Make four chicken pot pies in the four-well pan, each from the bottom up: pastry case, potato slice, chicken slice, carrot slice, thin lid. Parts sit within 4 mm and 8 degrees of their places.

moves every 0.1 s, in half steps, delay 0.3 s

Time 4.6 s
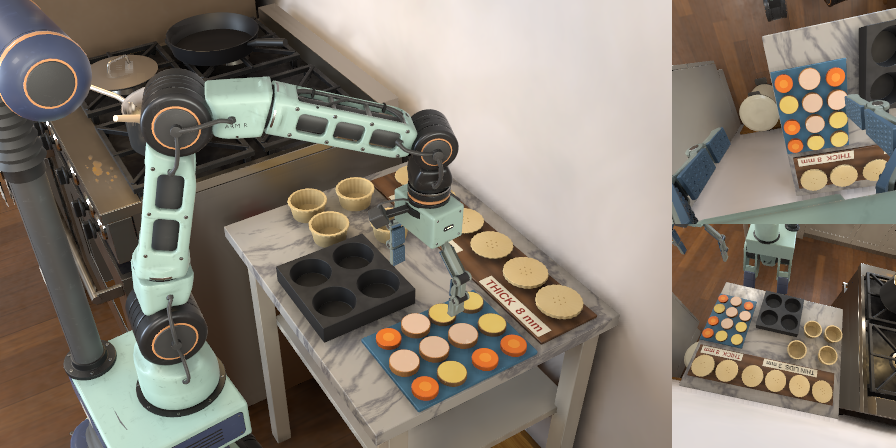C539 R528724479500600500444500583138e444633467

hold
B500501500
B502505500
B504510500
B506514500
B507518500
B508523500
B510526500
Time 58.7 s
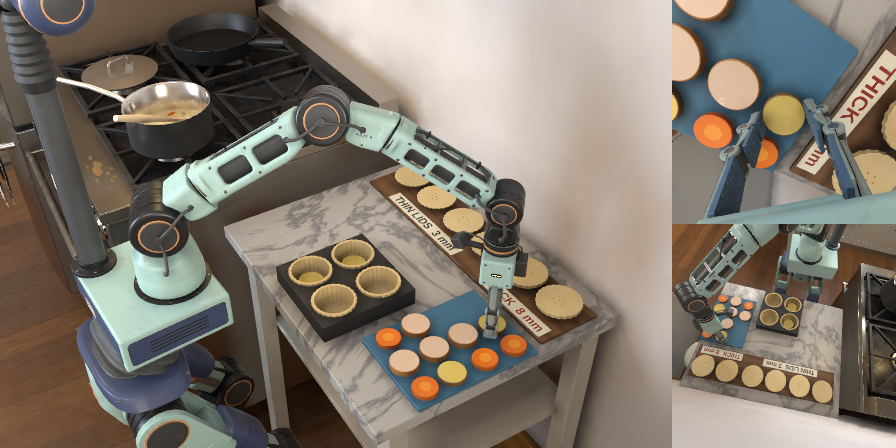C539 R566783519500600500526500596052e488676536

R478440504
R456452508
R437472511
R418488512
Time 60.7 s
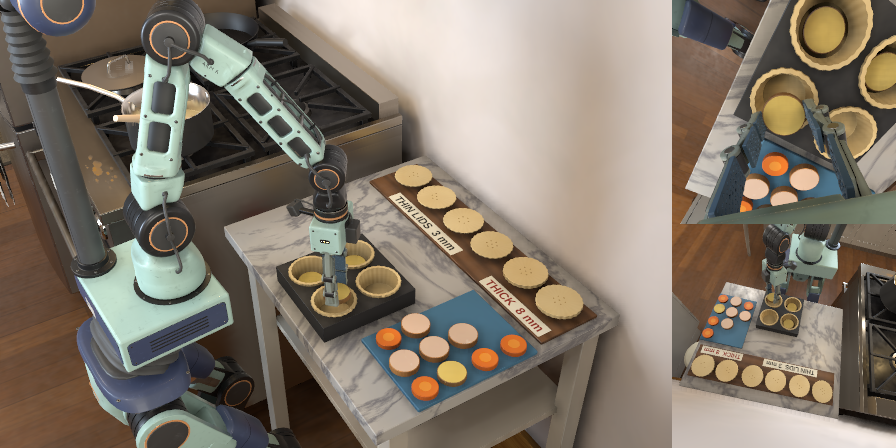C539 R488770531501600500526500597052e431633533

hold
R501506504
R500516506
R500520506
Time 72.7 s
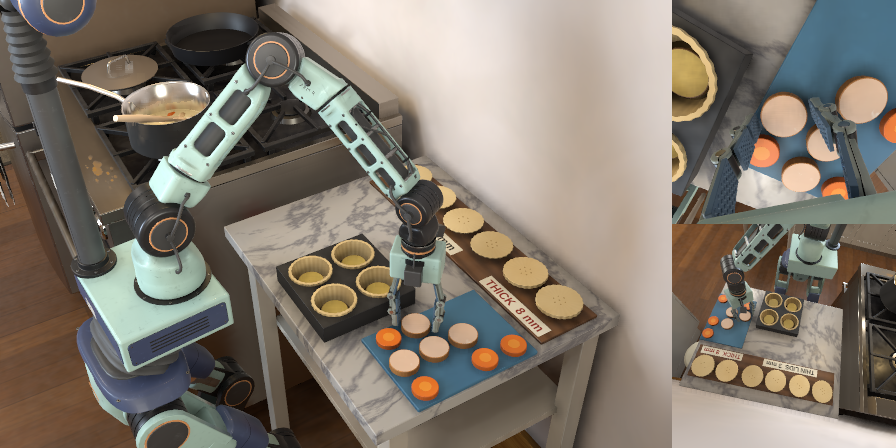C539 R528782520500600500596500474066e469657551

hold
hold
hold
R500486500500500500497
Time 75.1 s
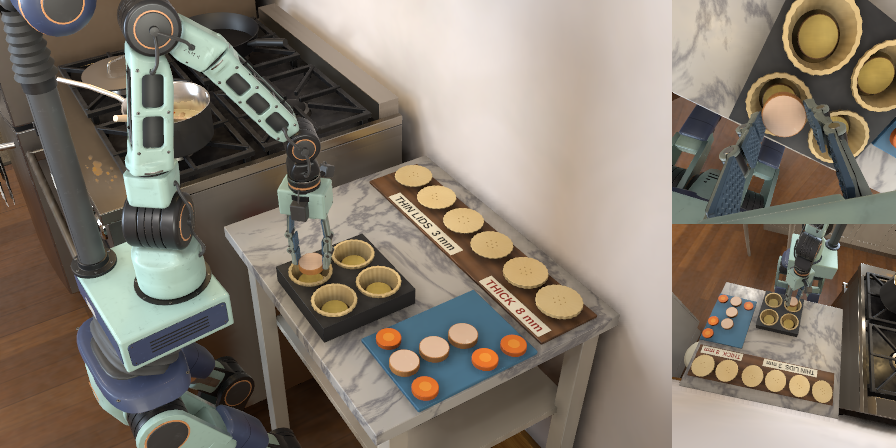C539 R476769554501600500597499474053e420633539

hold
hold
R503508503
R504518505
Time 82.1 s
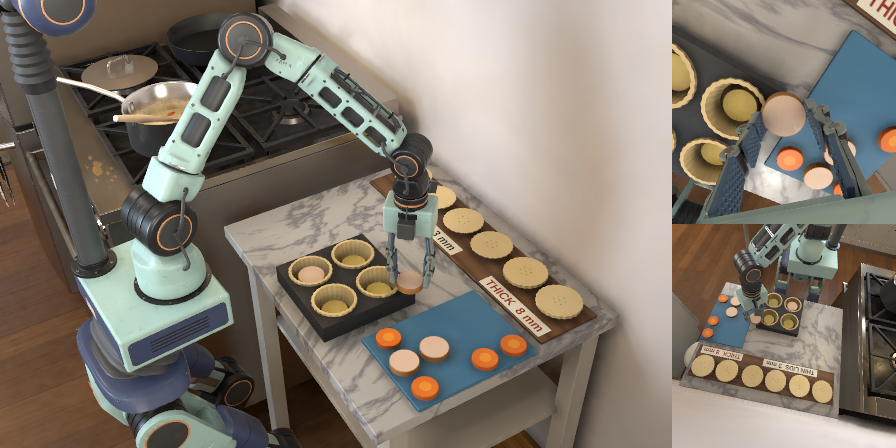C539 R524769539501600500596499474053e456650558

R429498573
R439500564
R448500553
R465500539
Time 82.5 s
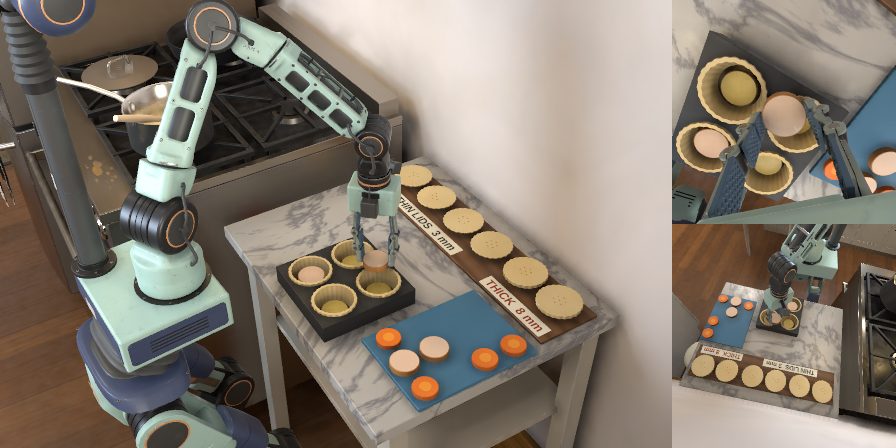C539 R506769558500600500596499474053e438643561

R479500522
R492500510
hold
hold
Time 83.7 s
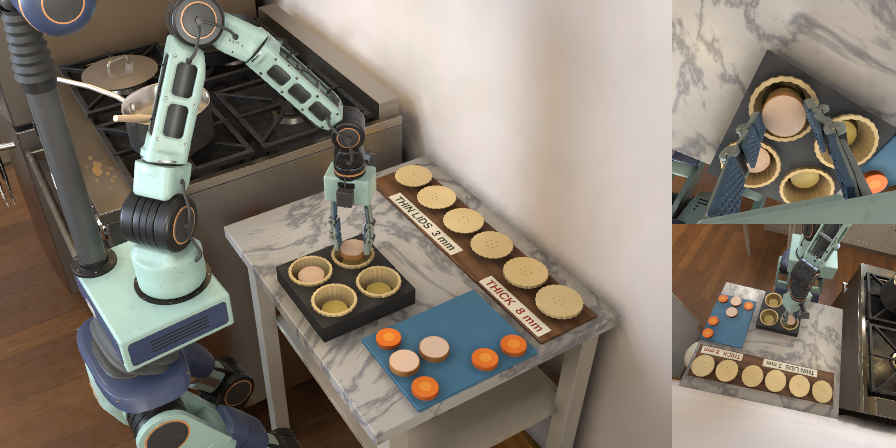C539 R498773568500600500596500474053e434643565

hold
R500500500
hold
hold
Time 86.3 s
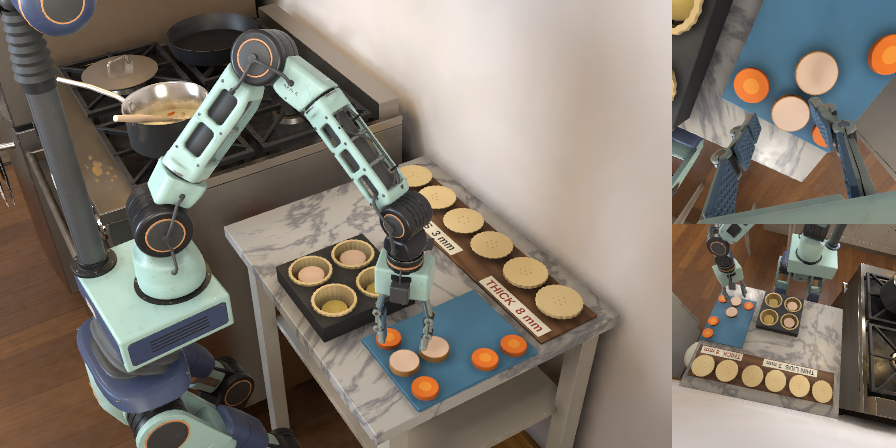C539 R521774497499600501596501474066e467652541

R501500502
hold
R500502500
R496510501
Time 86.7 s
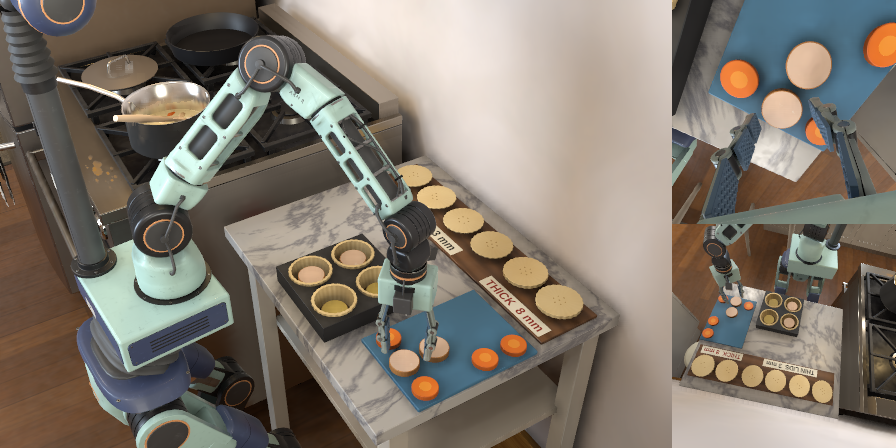C539 R522776495500600500596500474066e468653540

R494520500
R496526499
R498526499
R499518498
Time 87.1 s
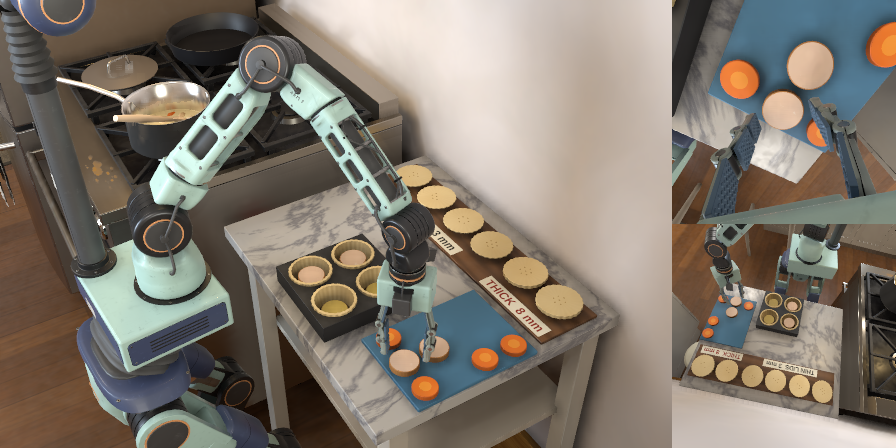C539 R521777496500600500596500474066e468653540

R500510500
hold
hold
R500500500500500500485
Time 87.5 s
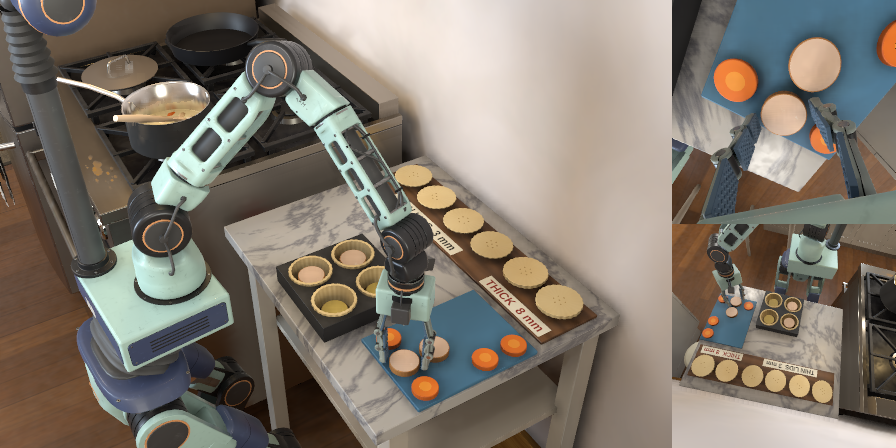C539 R521782495500600500596500474066e471655539

hold
hold
hold
hold
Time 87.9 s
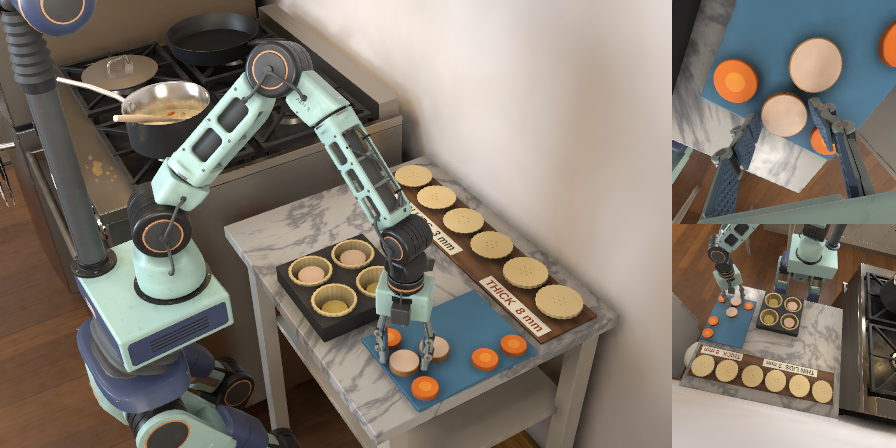C539 R521782495500600500596500474061e471655539

hold
R499488502500500500497
R495472505
R484454517
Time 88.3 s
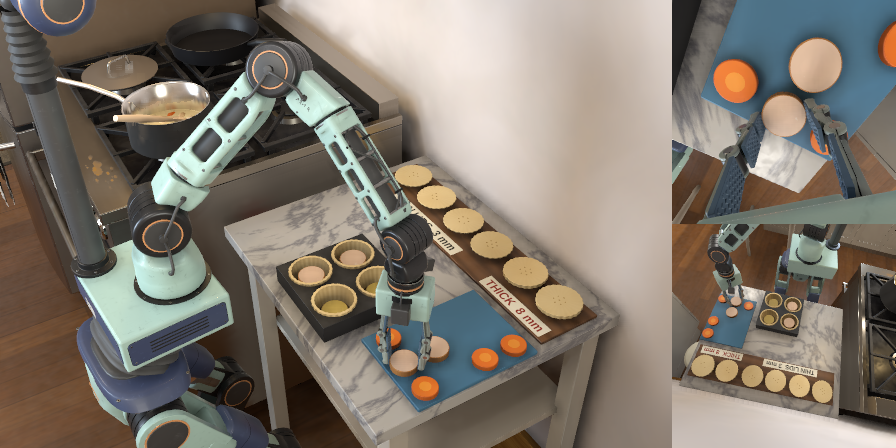C539 R521782495500600500596500474053e471655539

R473442530
R455450549
R443470563
R434488572
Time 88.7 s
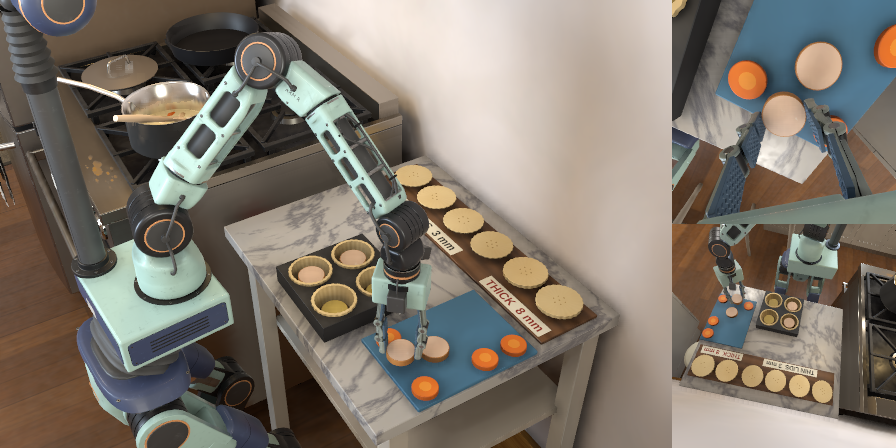C539 R519775498500600500596500473053e467652541

R430496577
R428500578e425472512
R431500575e429474505
R441500566
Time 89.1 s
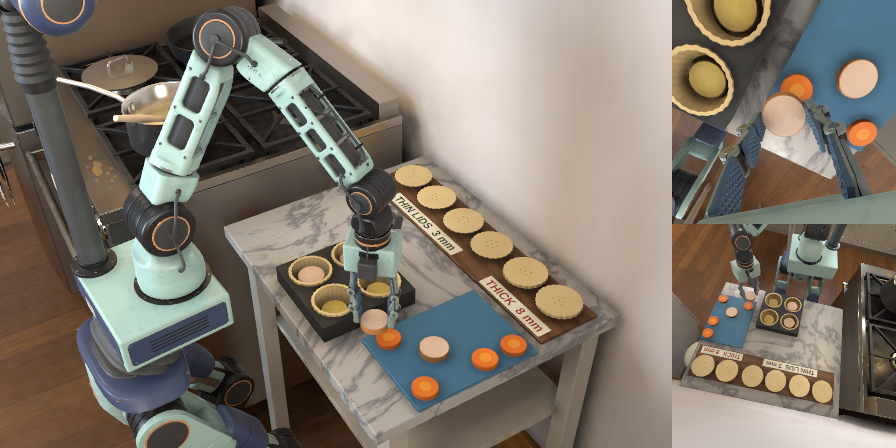C539 R504769514500600500596500474053e446640545

R453500554
R467500538
R481500522
R490500509
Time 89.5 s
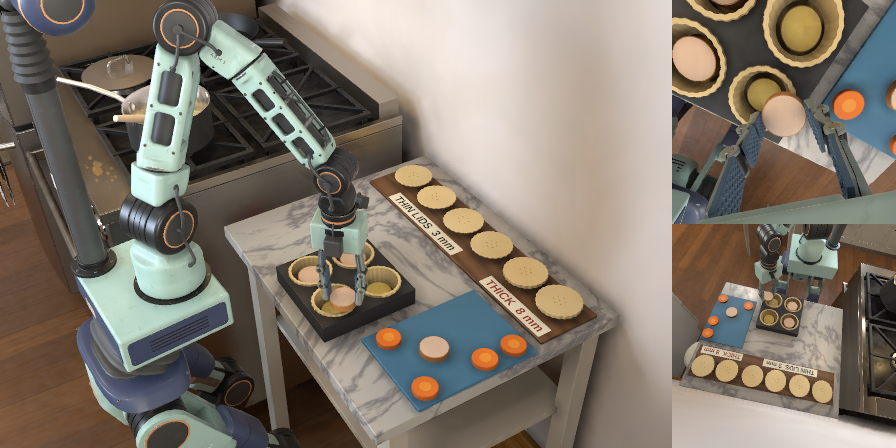C539 R491769528500600500596500474053e434636545

hold
hold
hold
R503508503
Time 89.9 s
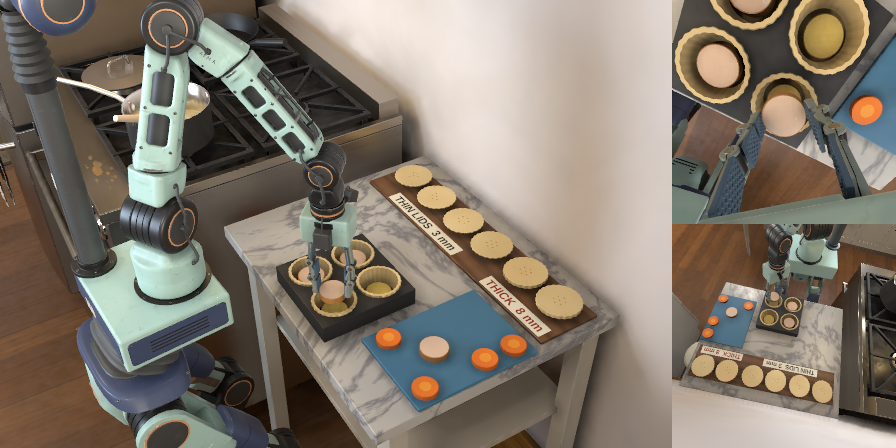C539 R487769532500600500596500474053e429634543

R503518503
R503522503
R501520502
R500514500
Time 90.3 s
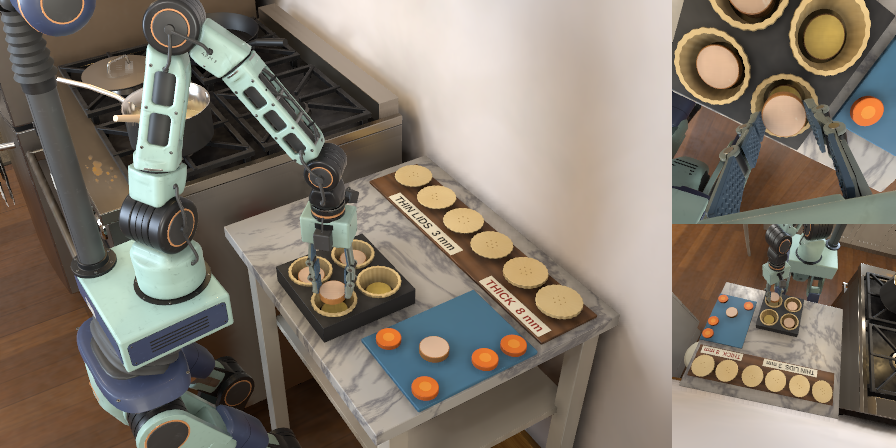C539 R488771532500600500596500474053e431635545

R502508499499500498507
R500504500
hold
hold
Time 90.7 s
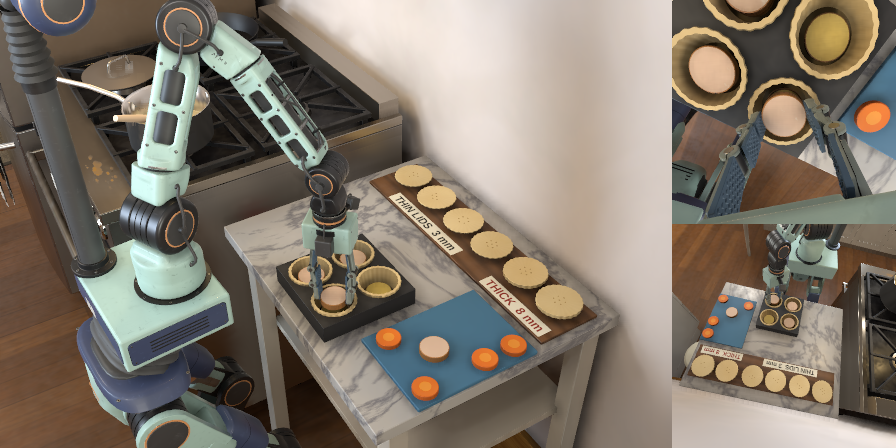C539 R488775532500600500596500474054e434637547

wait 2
R502490499
R504482499500500500506
R512484492
R528492482
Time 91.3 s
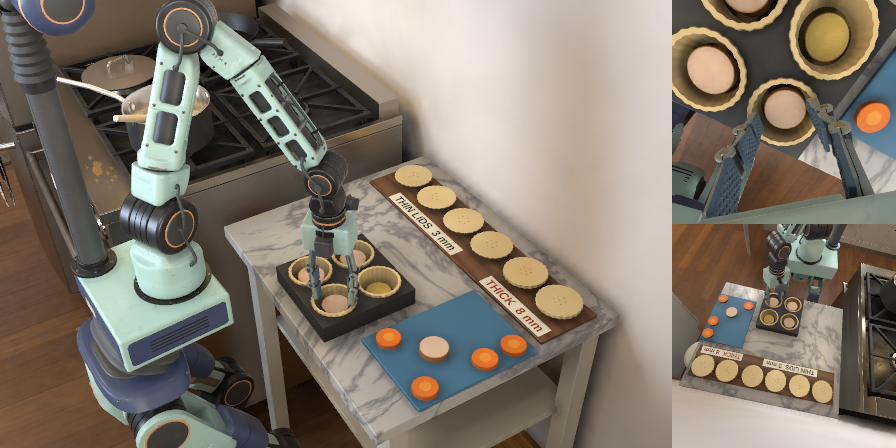C539 R488775533500600500596500474060e434637547

R548498470
R564500462
R581500453
R588500449
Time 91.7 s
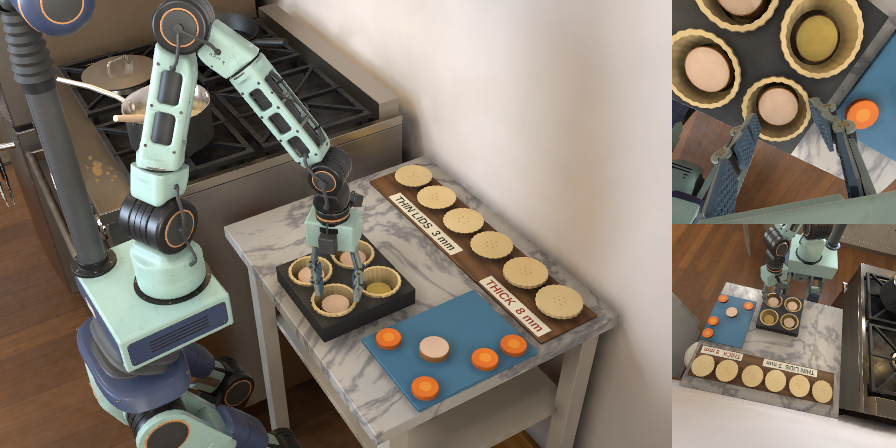C539 R491772531500600500596500474066e434636547

R591500446
R591500446
R589502447
R584502450
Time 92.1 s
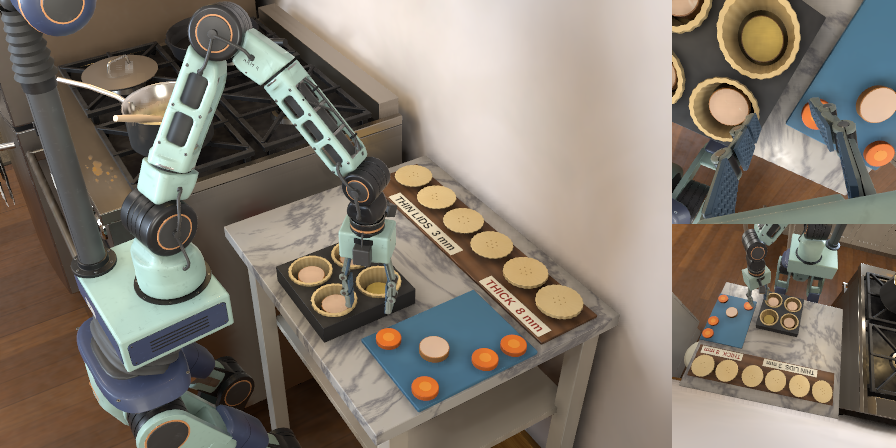C539 R510771519500600500596500473066e454645549

R570508458
R554514469
R534518480
R518518491
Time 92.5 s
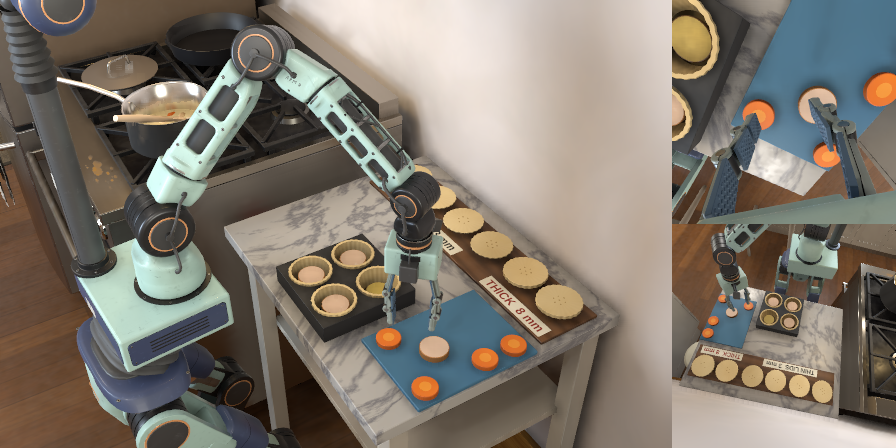C539 R528772509499600500596501474066e466653547

R507512496
R501504498500500500500
hold
hold
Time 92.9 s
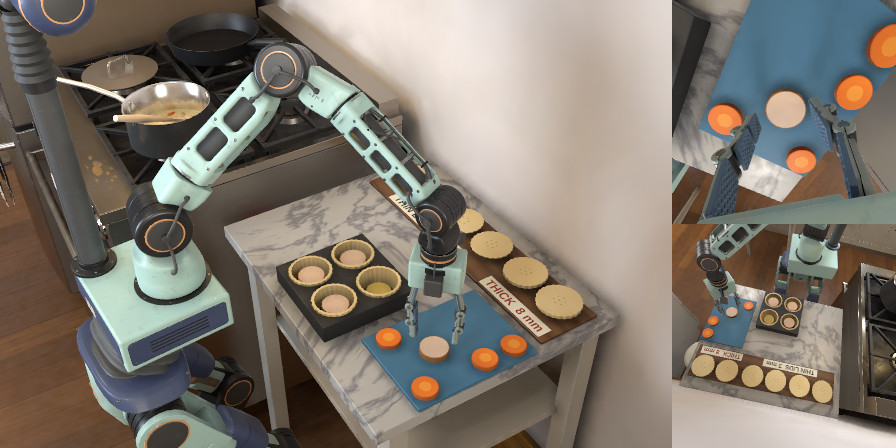C539 R536775504500600500596500474066e473659545

R498510499
R497520497
R499526496
R499524498
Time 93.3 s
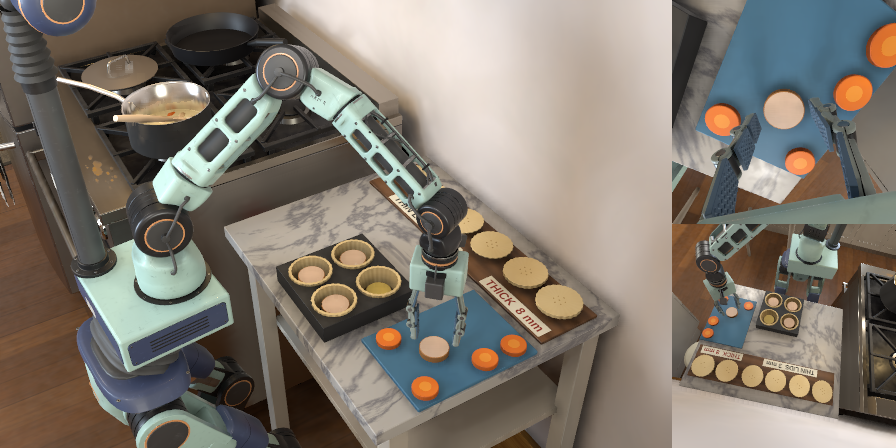C539 R536776504500600500596500473066e474659544

R500518500
R500510500
hold
hold
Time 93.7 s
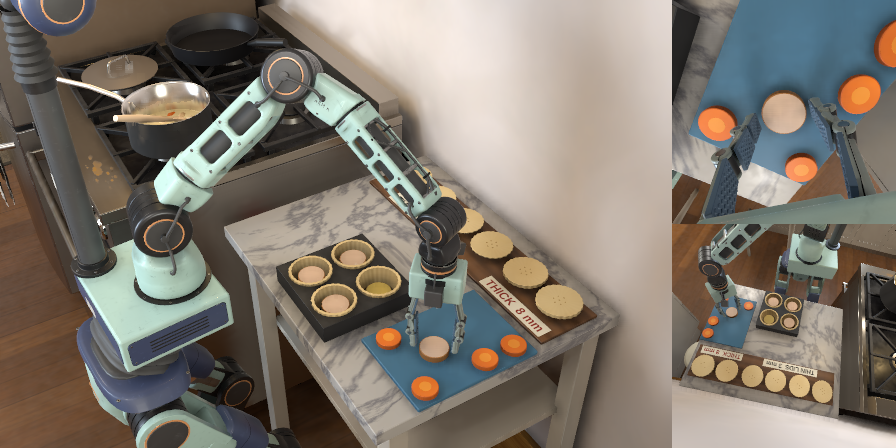C539 R536781504500600500596500474066e476661544

R500500500500500500486
hold
hold
hold
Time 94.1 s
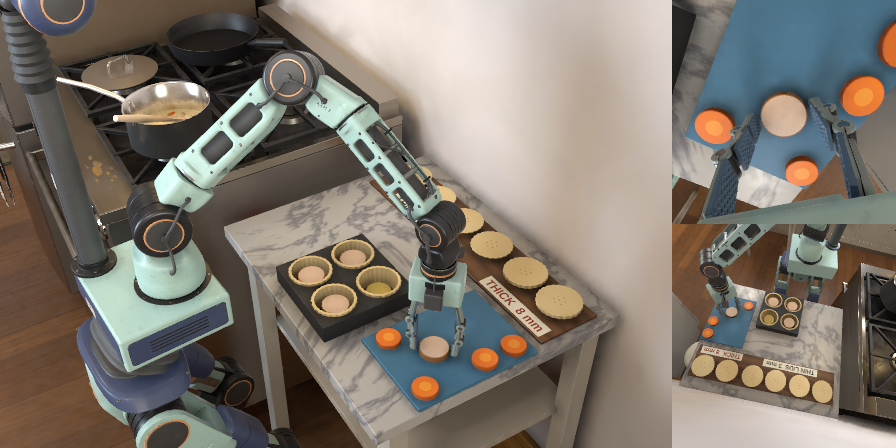C539 R536782504500600500596500474066e477662544

R500500500500500500495
hold
hold
R498488501
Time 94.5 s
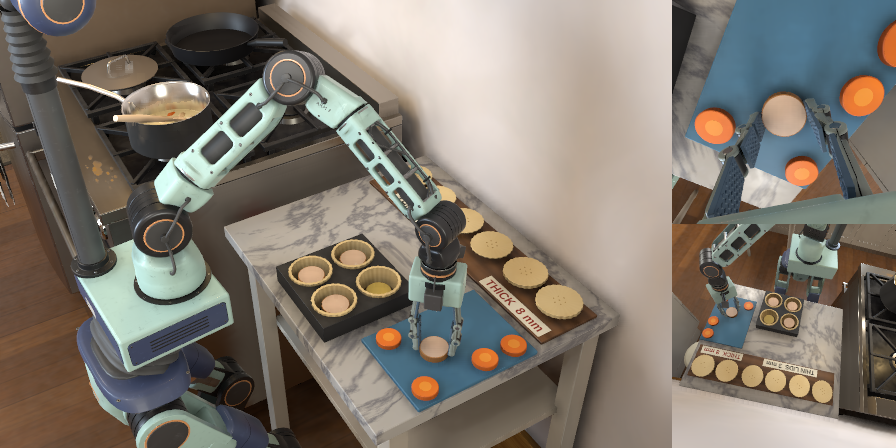C539 R536782504500600500596500474054e477662544

R497472503
R492452515
R483440529
R470452550
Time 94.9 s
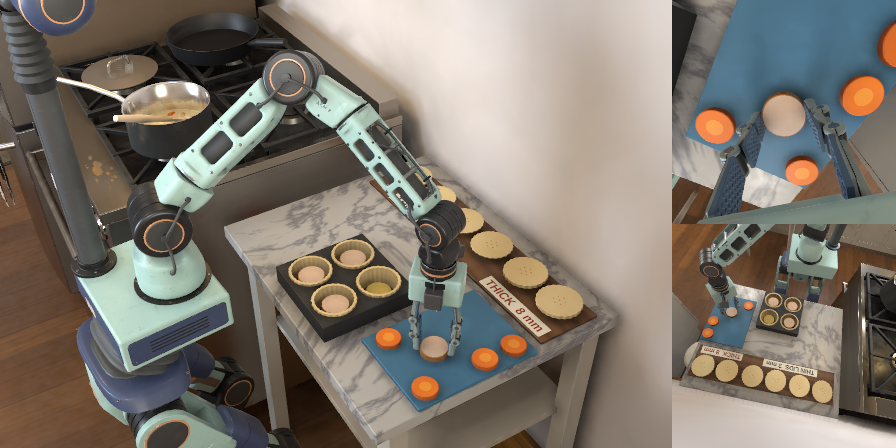C539 R536781504500600500596500474053e476661544

R460474567e447468535
R452488582e443470540
R444496590
R442500592
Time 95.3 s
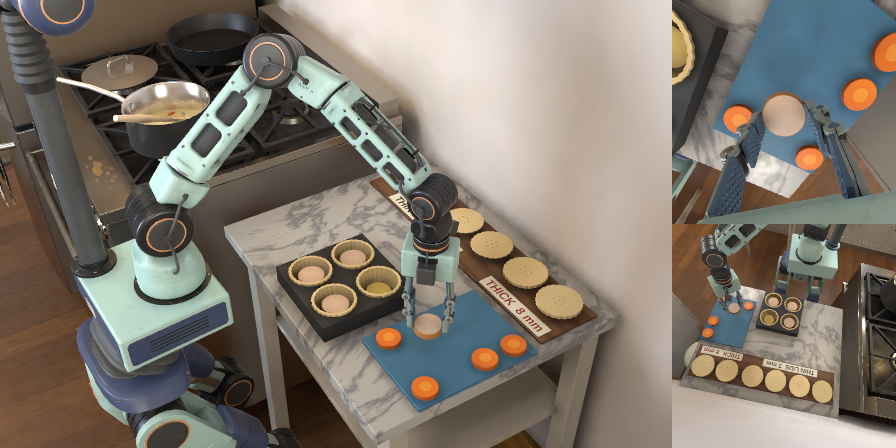C539 R532770510500600500596500473053e467654547

R446500589
R453500579
R462500564
R471500545
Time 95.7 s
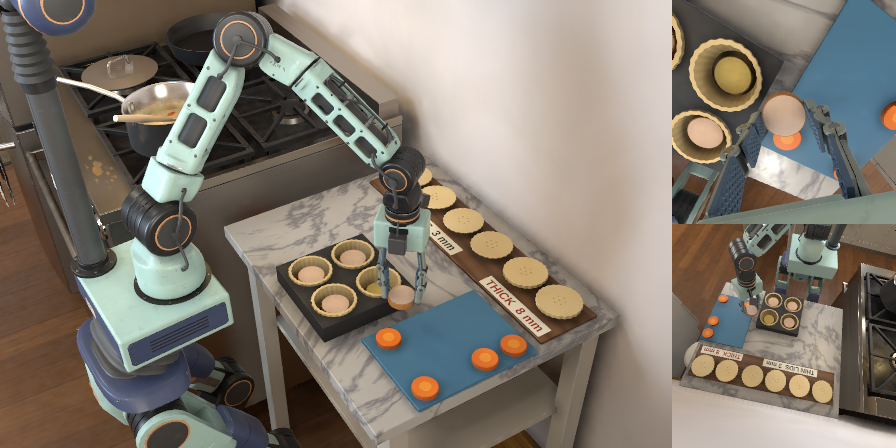C539 R520769529500600500596500474053e454647555

R483500528
R493500512
hold
hold
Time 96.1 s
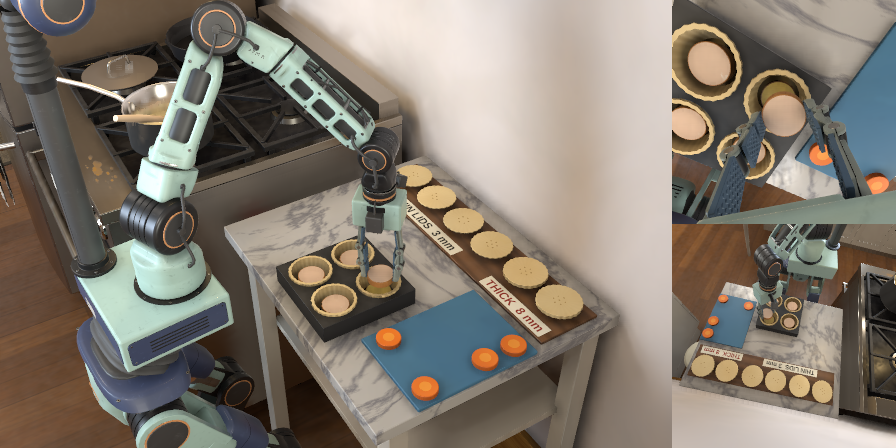C539 R511769544500600499596500474053e444644559

hold
R502508499
R502518499
R502522499
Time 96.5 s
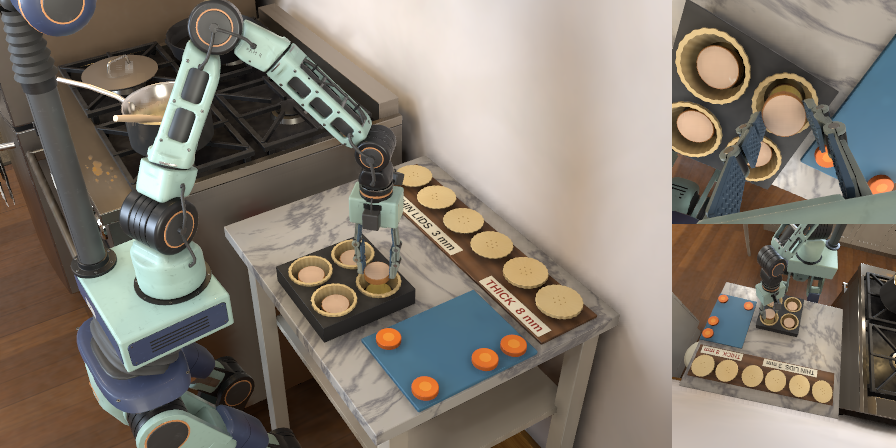C539 R510769545500600500596500474053e444644559

R500520500
R500516500
R500510500499500498507
hold
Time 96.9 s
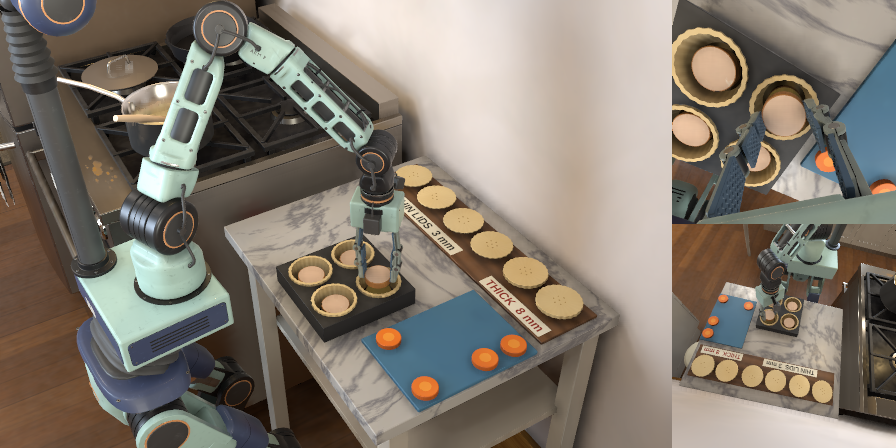C539 R511772545500600500596500474053e446645560

hold
hold
hold
hold
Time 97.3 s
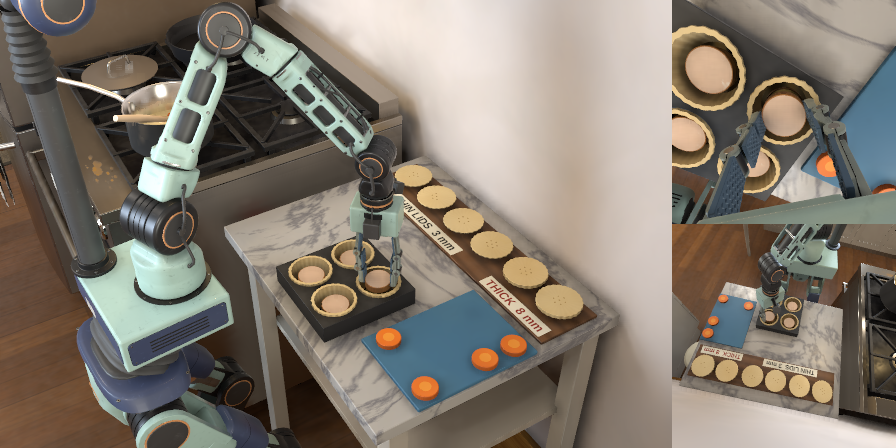C539 R511775545500600500596500474053e447646560

hold
hold
R500490500
R503480497
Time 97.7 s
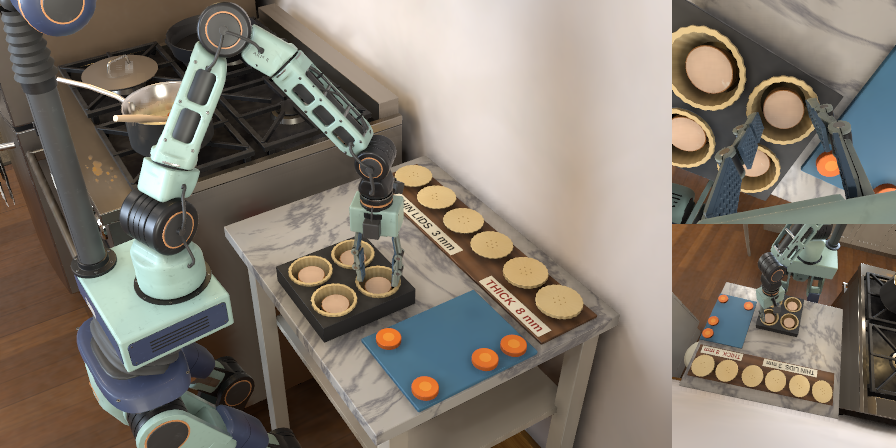C539 R511775545500600500596500474060e447646560

R511484489
R523492479
R541498462
R554500446
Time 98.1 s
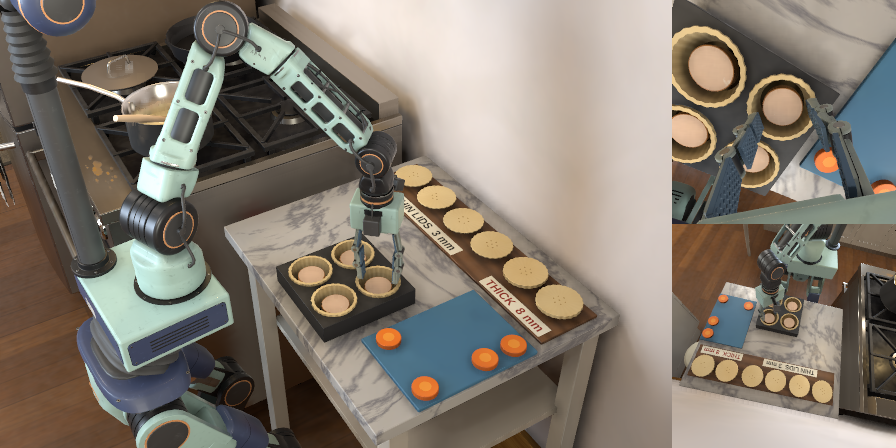C539 R511772544500600500596499474060e446645560

R567502434
R574500428
R578500423500500500500
R577500423
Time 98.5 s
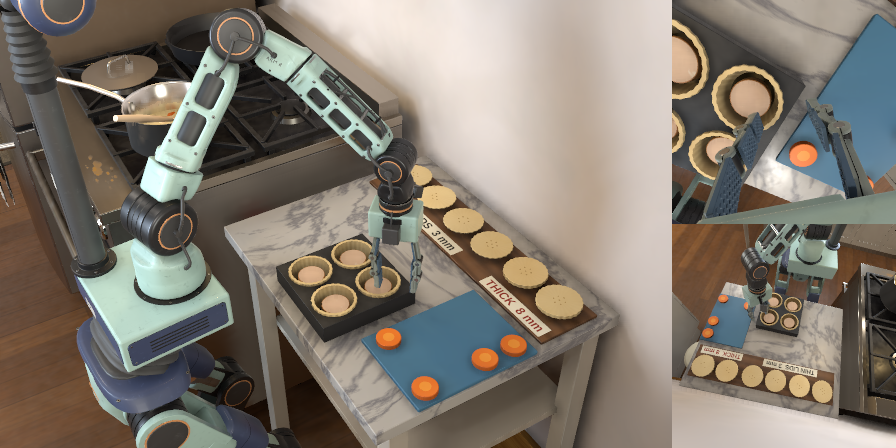C539 R521771535500600500596500474060e453648558

R575500426
R577500425
R577502425
R570502431
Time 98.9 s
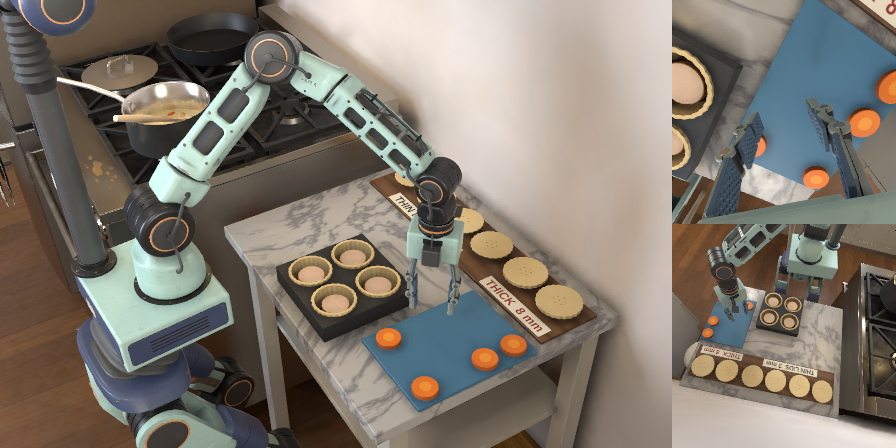C539 R540771516499600500596501474060e472659550

R560510444
R544518457
R529522471
R515520486
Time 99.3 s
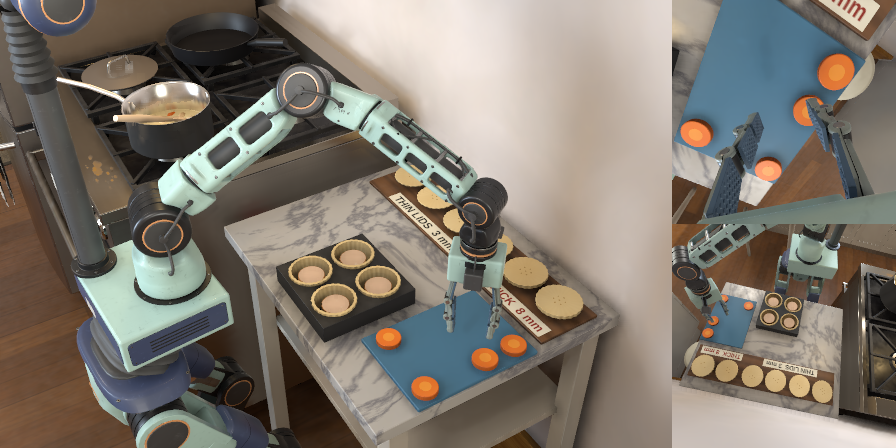C539 R554772502499600500596501473060e482667542

R505512496
hold
hold
R500500500
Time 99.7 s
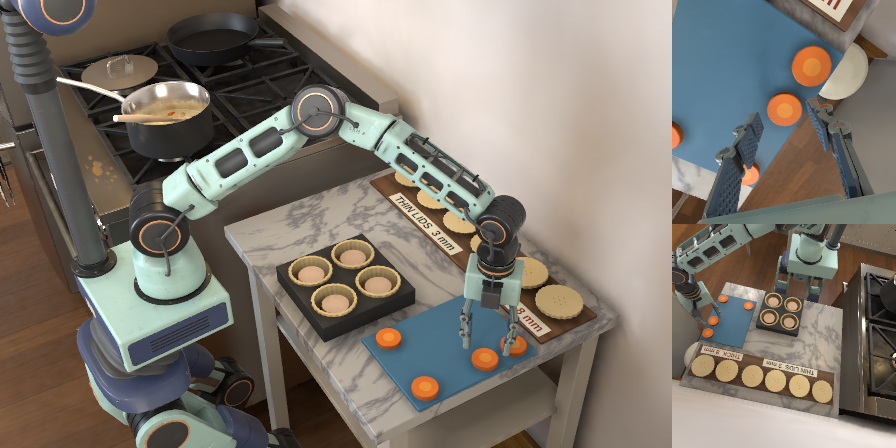C539 R560776497500600500596500473060e488675537

R499502498
R499510496
R497520497
R499526496
R499524498e509514504
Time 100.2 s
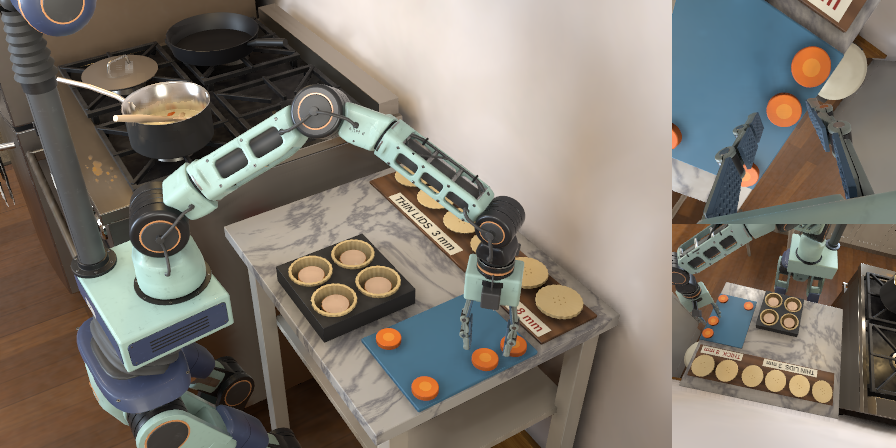C539 R560776497500600500596500473060e488675537

R499518498e505512505
R500512500
hold
hold
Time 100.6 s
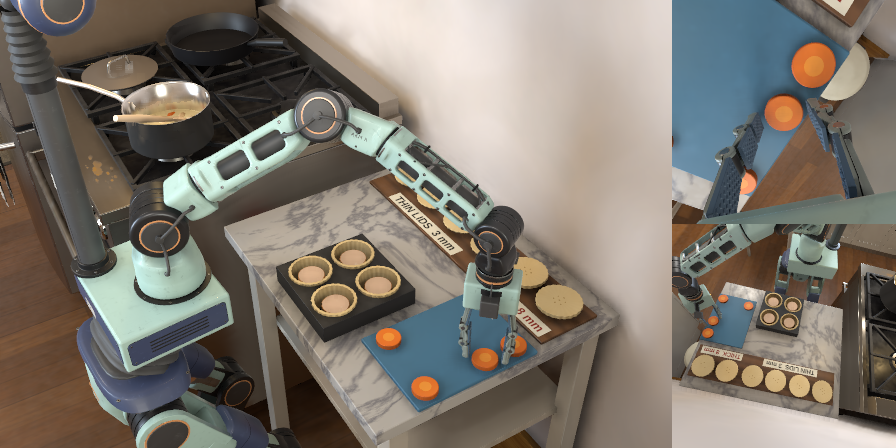C539 R559781496500600500596500473060e489677537

R500500500500500500484
hold
hold
hold
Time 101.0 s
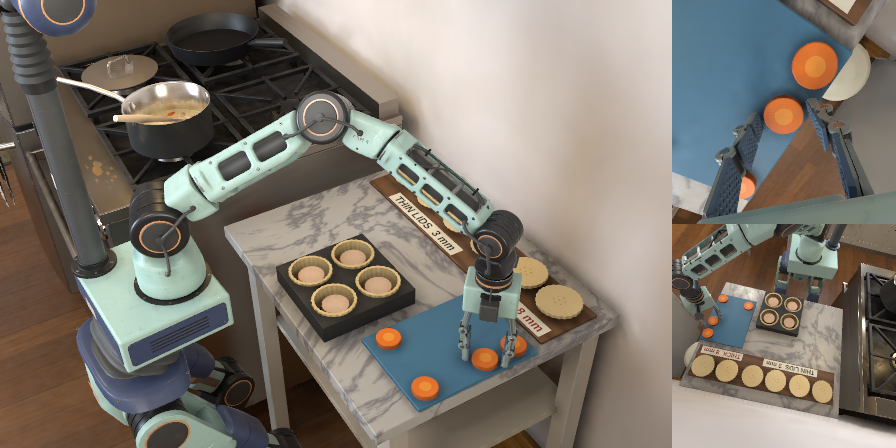C539 R559783496500600500596500473060e489678537

hold
hold
R500486500500500500497
R498470501
